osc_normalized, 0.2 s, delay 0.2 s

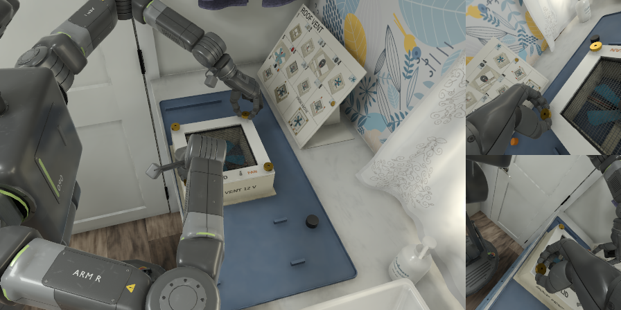R 324 48 111, 1 -1 -100, -28 96 -1, 17, tips 15 31 124, 24 63 125, 6 63 125, -10 41 57, -22 41 52. L 500 288 112, 0 0 -100, -97 23 0, 17, tips 15 -31 124, 24 -62 126, 6 -63 125, -10 -42 57, -22 -41 51. Base. Camera 354 -525 822, 9 67 -74, 99 -12 2

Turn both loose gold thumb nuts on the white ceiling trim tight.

[-0.003, -0.001, 0.000, -0.002, 0.011, -0.395, 0.96, 0.000, 0.000, 0.000, 0.000, 0.000, 0.000, 0.000, 0.000, 0.000, 0.001, 0.010, -0.003, 0.000, 0.000, 0.000, -0.001, -0.004, 0.006, -0.010, 0.005, -0.401, 0.96, 0.000, 0.000, 0.000, 0.000, 0.000, 0.000, 0.000, 0.000, 0.000, 0.000, 0.000, 0.000, 0.000, 0.000, 0.000, 0.000, 0.000, 0.000]
